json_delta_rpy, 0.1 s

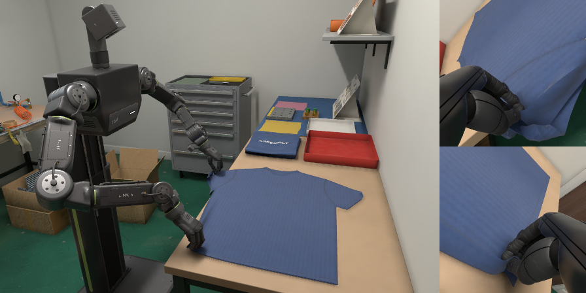R 498 -249 822, 0 0 -100, 100 0 0, 0, tips 8 39 101, 18 45 105, 3 51 106, -11 43 102, -23 44 91. L 398 261 826, 0 0 -100, -100 0 0, 0, tips 11 -42 101, 18 -47 105, 2 -44 104, -10 -40 102, -23 -43 92. Base. Camera 855 -1033 1496, -29 88 -37, 95 31 -2

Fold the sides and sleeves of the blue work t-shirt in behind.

{"right": {"position": {"x": -9.0, "y": 0.1, "z": -0.2}}, "left": {"position": {"x": -8.3, "y": 0.2, "z": -0.2}, "little": {"little_x": -0.1, "little_y": 1.0, "little_z": 0.0}}}
